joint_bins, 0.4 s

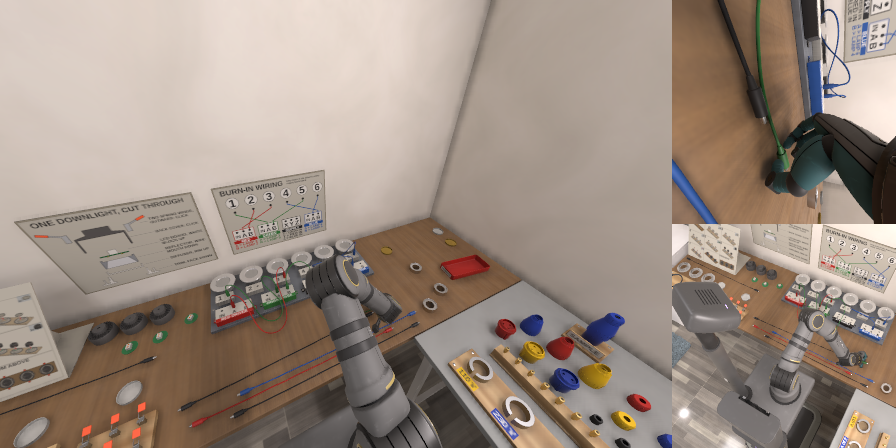R joints -6 57 -43 120 -23 -40 5, 432 -275 1, 3 -55 -84, 100 6 0, 11, tips 14 23 90, 14 56 91, 5 37 62. Torso joints 566. Base. Camera 20 122 756, 75 -34 -57, -42 -91 0

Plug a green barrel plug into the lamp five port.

128 128 128 128 128 128 128 2 128 134 126 129 121 126 128 128 126 128 128 128 128
